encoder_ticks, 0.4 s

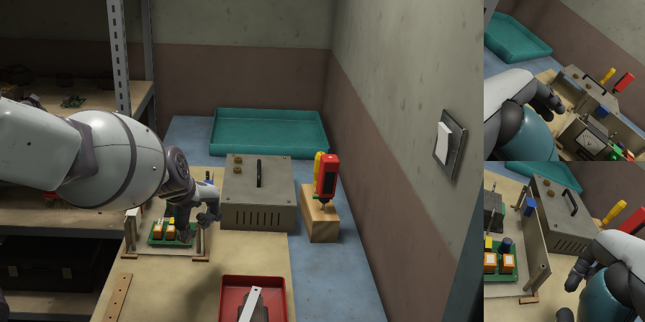R joints -4 94 -21 122 48 -22 36, 487 -432 925, 5 2 -100, 93 36 5, 12, tips 24 35 133, 26 81 136, 9 54 92. L joints -11 32 -14 130 54 -31 43, 420 44 938, 7 -92 -39, -100 -7 0, 105, tips 21 5 153, 30 -121 155, 6 -121 154. Torso joints 554. Base. Camera 76 -1203 1549, 50 74 -45, 84 -55 3
2007,3115,1810,3431,2589,1802,2454,12,24,35,133,26,81,136,9,54,92,1922,2408,1890,3528,2666,1690,2537,105,21,5,153,30,-121,155,6,-121,154,554,0,0,2048

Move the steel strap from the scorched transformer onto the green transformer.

2186,3171,1589,3405,2355,1753,2891,11,25,36,133,26,80,135,9,54,93,1923,2408,1891,3529,2665,1689,2538,105,21,5,153,30,-121,155,6,-121,154,553,0,0,2048
